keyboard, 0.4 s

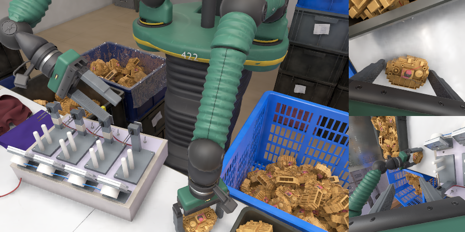R -158 386 506, 76 58 -29, -54 81 21, 62. L 62 667 379, 0 100 0, -91 0 -41, 110. Camera 685, 0 63 78, 100 1 0

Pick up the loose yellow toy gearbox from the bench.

L> x24
